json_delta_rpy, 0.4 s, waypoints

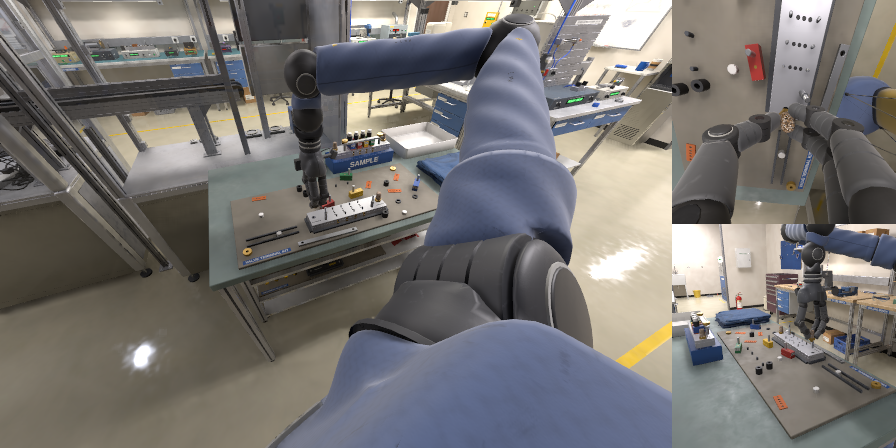R 565 -468 115, 0 1 -100, -93 36 0, 7, tips 0 -15 176, 15 15 178, -15 15 178. Base. Head -48 44. Camera 109 -69 585, 48 -53 -70, -74 -67 0

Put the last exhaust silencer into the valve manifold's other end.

{"arm": {"position": {"x": 1.6, "y": 6.2, "z": -21.8}, "rotation": {"roll": 0.1, "pitch": 0.0, "yaw": 1.0}, "grip": 0.00, "thumb": {"thumb_x": 0.0, "thumb_y": 6.7, "thumb_z": -2.4}, "index": {"index_x": 0.0, "index_y": -4.1, "index_z": -1.3}, "middle": {"middle_x": 0.0, "middle_y": -6.0, "middle_z": -2.6}}, "base": {"forward": 0.0, "left": 0.1, "turn_left": 0.0}, "head": {"pan": 0.1, "tilt": 0.0}}
